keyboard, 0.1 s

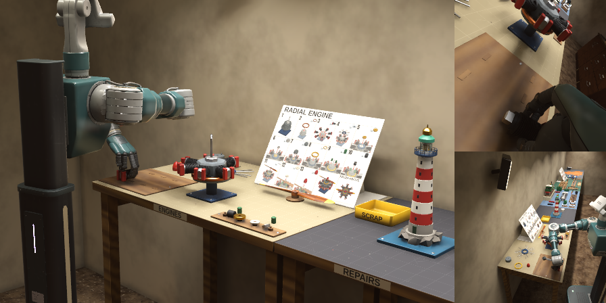R -347 597 2295, 1 100 -1, 71 -1 -71, 28, tips 15 24 124, 24 67 126, 7 68 125, -10 40 62, -21 40 56. Base. Camera 1433, 0 22 98, 100 0 0

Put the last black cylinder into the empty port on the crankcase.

> d1 r20 x15 ring 0 0 -2 little -1 0 -2
